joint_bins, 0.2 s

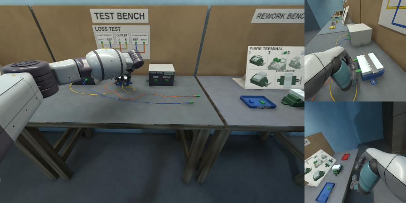R joints 148 78 -98 125 -133 75 -47, 758 -402 284, 70 33 -64, 43 -91 0, 9, tips 24 37 133, 26 79 135, 9 54 92. L joints 121 56 -88 76 -133 100 -33, 865 625 47, 40 20 -90, 50 -86 4, 0, tips 22 -48 133, 27 -68 136, 9 -56 79. Torso joints 281. Base. Camera 253 43 447, 71 40 -58, 49 -87 0

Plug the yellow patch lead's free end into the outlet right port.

128 128 128 128 128 128 128 20 128 128 128 128 128 128 128 128 128 128 127 128 127 128 128 128 0 128 128 128 128 128 128 128 128 128 128 128 128 128
